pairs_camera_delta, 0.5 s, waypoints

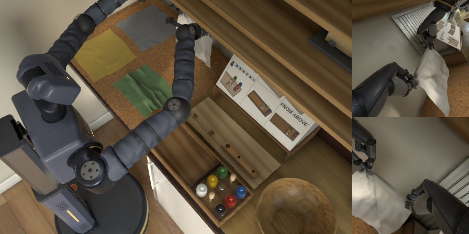R 136 -362 1455, 26 19 95, 59 -81 0, 0, tips 15 39 125, 24 51 126, 8 49 126, -10 43 56, -22 42 51. L 25 -480 1543, 42 52 74, -89 8 45, 0, tips 20 -53 120, 22 -62 127, 5 -42 119, -10 -43 56, -22 -42 51. Base. Camera 1332, 0 -50 -87

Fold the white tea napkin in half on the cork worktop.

R: position x=+16 y=-8 z=+7 rotation rx=+1.0 ry=+1.0 rz=-0.6 thumb thumb_x=+3 thumb_y=+24 thumb_z=-10 index index_x=-3 index_y=-13 index_z=-6 middle middle_x=-3 middle_y=-10 middle_z=-6 ring ring_x=+0 ring_y=+0 ring_z=+0 little little_x=+1 little_y=-1 little_z=+0 | L: position x=+14 y=-10 z=+10 rotation rx=+0.0 ry=-0.5 rz=-1.6 thumb thumb_x=-1 thumb_y=-21 thumb_z=-13 index index_x=-3 index_y=+27 index_z=-11 middle middle_x=-1 middle_y=+3 middle_z=-2 ring ring_x=+0 ring_y=+1 ring_z=+0 little little_x=+0 little_y=+0 little_z=+0 | base forward=+0 left=+0 turn_left=+0.0
